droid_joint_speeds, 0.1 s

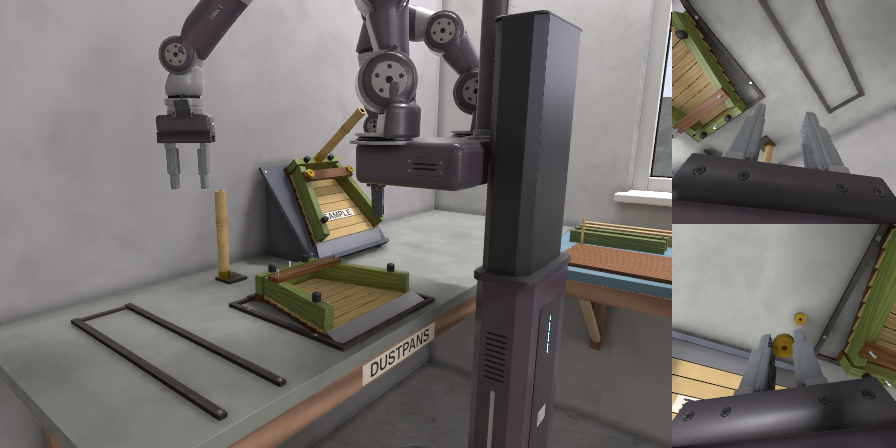R joints -26 31 26 129 5 -6 -9, 274 -87 165, -1 -1 -100, -50 87 -1, 24. L joints 42 3 51 84 1 42 -88, 332 434 287, 1 -1 -100, 71 70 0, 43. Torso joints 824. Base. Camera -456 922 388, 64 -74 -20, -75 -66 0

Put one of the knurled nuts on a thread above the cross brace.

[-0.77, 0.03, -0.05, -0.45, 0.86, 0.47, -0.09, 1.00, 0.00, 0.00, 0.00, 0.00, 0.00, 0.00, 0.00, 0.54, 0.000, 0.000, 0.000, 0.00]
